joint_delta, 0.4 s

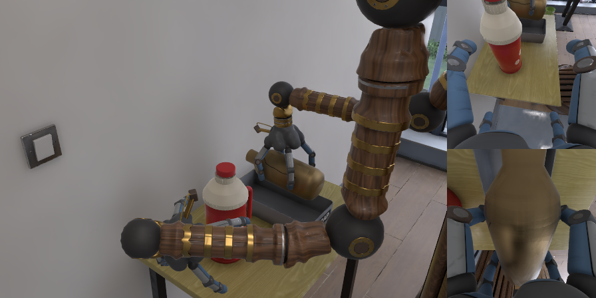R joints -13 25 -20 68 9 -98 144, 617 21 160, -12 -5 -99, -38 -92 9, 145, tips 0 -84 179, 79 7 179, 6 80 180, -81 -5 180. L joints 21 -5 41 97 51 -115 26, 374 443 220, 39 -66 -64, -39 -75 54, 195, tips 0 121 172, 120 0 172, 0 -120 172, -121 0 172. Torso joints 610. Base. Camera -392 788 981, 77 -40 -50, -47 -88 -1

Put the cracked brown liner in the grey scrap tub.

R482508501480509496516485t502532498i453468488m471454490r549531488 L500499500500501500500500t500500500i501500500m500500500r500500500 B500500500
